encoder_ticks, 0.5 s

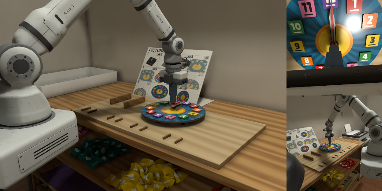R joints 31 43 96 0 41 -13, 549 -297 891, 0 0 -100, -32 -95 0, 0. Torso joints 533. Base. Camera -443 -612 1201, 88 40 -27, 41 -91 -3
2403,2536,3142,2047,2510,1904,0,533,0,0,2048

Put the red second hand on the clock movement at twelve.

2406,2455,3165,2047,2568,1901,40,533,0,0,2048
